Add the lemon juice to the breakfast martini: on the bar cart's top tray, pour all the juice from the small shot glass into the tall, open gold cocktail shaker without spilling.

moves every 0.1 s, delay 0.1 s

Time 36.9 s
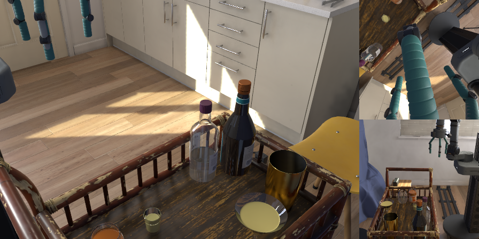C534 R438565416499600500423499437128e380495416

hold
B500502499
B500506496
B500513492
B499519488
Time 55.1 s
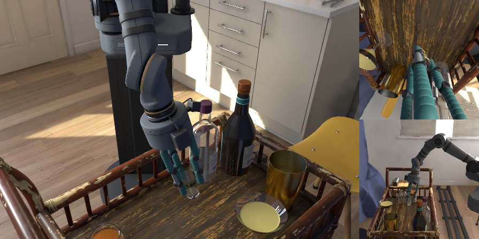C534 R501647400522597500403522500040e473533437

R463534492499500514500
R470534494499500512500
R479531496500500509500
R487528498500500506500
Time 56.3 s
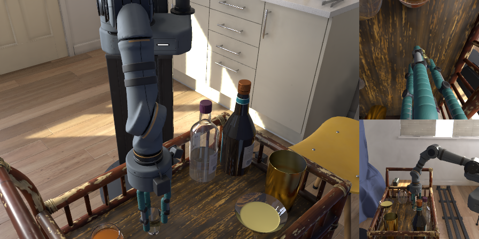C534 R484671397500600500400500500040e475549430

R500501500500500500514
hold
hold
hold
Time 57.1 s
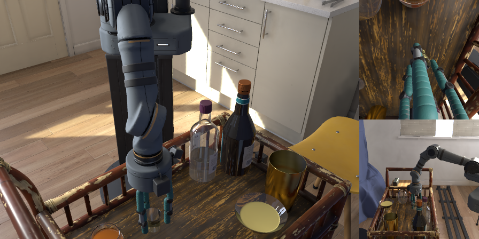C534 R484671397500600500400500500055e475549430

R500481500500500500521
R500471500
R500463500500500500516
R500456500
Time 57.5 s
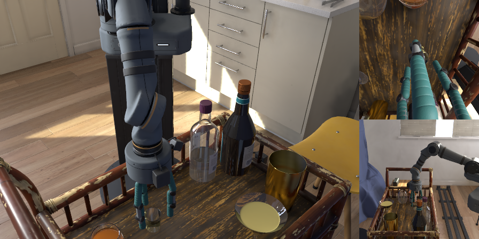C534 R484663396501600500400501500075e474543432

R500454500501500501505
R500456500
R500464500501500500504
R500474500
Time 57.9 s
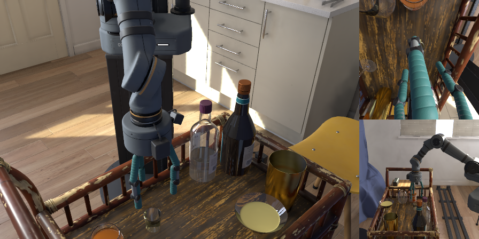C534 R484641396500600499400500500088e473527439

R499485500
R500494500
hold
hold
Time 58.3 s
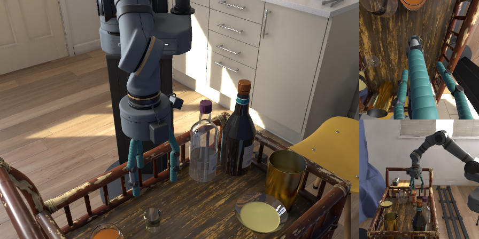C534 R484636397500600500400500500089e472525441

hold
hold
hold
hold
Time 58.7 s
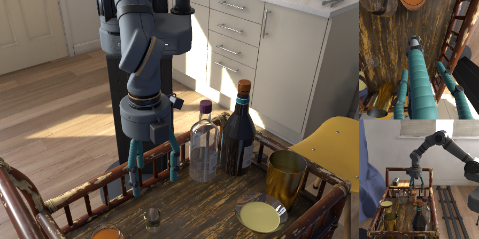C534 R484636397500600500400500500090e472525441

hold
hold
hold
hold
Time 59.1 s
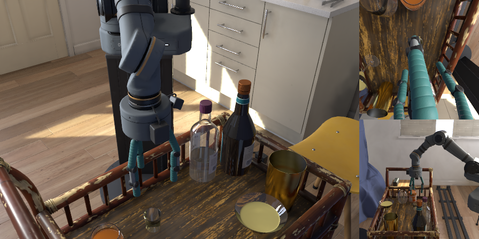C534 R484636397500600500400500500090e472525441

hold
hold
hold
hold
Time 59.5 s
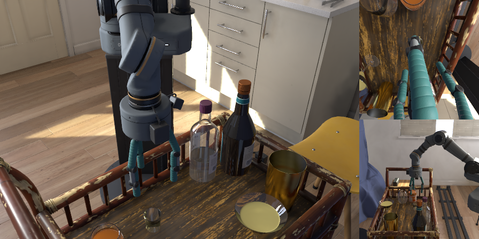C534 R484636397500600500400500500090e472525441

hold
hold
hold
hold
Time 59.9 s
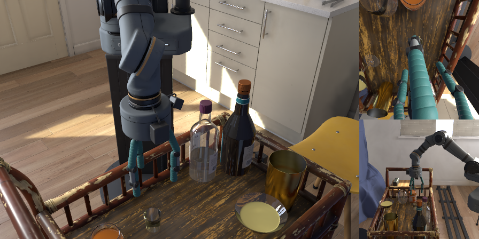C534 R484636397500600500400500500090e472525441

done
